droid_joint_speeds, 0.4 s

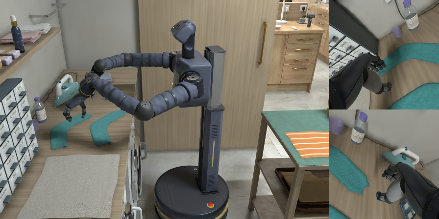R joints 91 14 -79 78 50 -104 90, 640 -63 1012, 0 0 -100, 83 -56 0, 48, tips 15 17 124, 21 79 125, 4 80 125, -12 80 122, -27 82 110. L joints 83 35 -66 81 54 -83 45, 683 201 1014, 0 0 -100, -100 -7 0, 48, tips 15 -16 124, 21 -79 125, 4 -80 125, -12 -79 122, -27 -81 109. Torso joints 640. Base. Camera 468 1675 1774, -15 -88 -45, -99 17 -1

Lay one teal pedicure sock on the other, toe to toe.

[-0.05, -0.38, -0.11, -0.60, -0.08, 0.09, 0.15, 0.55, 0.000, 0.001, 0.001, 0.000, -0.007, 0.001, 0.000, -0.010, -0.002, 0.000, -0.003, 0.000, 0.000, -0.007, 0.000, -0.03, -0.19, -0.01, -0.76, -0.04, 0.35, -0.39, 0.55, 0.000, -0.001, 0.001, 0.000, 0.006, 0.000, 0.000, 0.010, -0.002, 0.000, 0.003, 0.000, 0.000, 0.007, 0.001, 0.005, 0.000, 0.000, 0.000]
